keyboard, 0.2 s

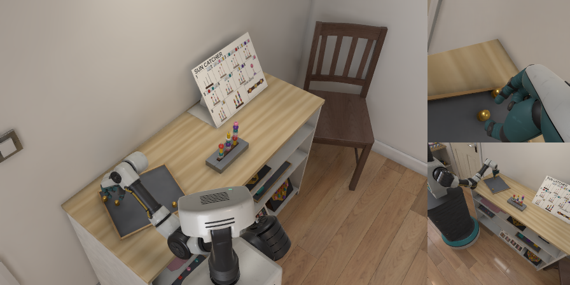R -373 1207 880, 0 100 0, -98 0 19, 15, tips 15 26 124, 15 68 126, 7 43 74, -10 40 66, -21 39 60. Base. Camera 2063, 0 72 70, 100 0 0

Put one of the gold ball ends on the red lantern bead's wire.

> f14
